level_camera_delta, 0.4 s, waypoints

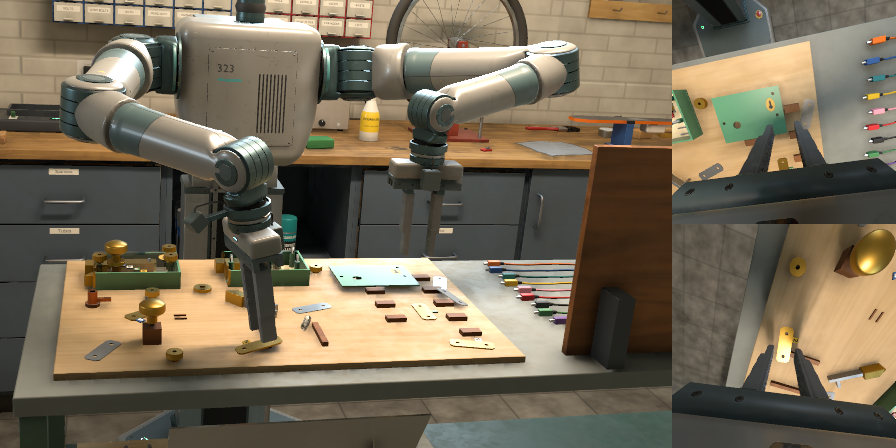R -72 552 1286, 15 99 6, -42 1 91, 38. L 190 516 1625, -1 100 0, 98 1 19, 38. Base. Camera 1481, 2 28 96, 100 -7 0

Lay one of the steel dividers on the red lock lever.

R500500500 L552537498500535498500 B500500500
